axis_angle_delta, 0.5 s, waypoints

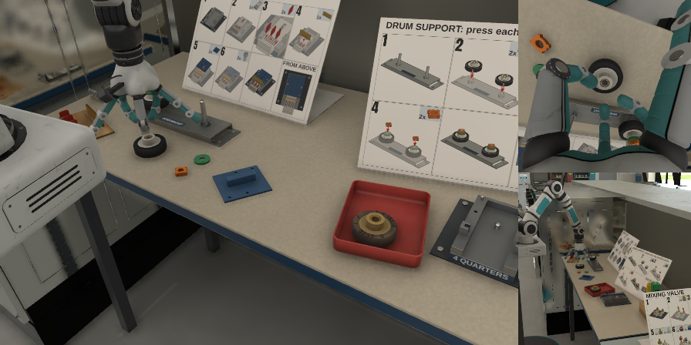R 485 139 927, 0 0 -100, 73 69 0, 42, tips 0 -29 132, 113 -37 129, 17 23 132, -17 23 133, -112 -37 129. Camera -155 -517 1402, 71 41 -58, 47 -88 -6

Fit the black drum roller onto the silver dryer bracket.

position: 0.2 0.1 -3.9; gripper: 4.2; thumb: 0.0 0.1 0.0; index: 0.0 0.0 0.1; middle: 0.0 0.0 0.0; ring: 0.0 0.0 0.0; little: 0.1 0.0 0.1
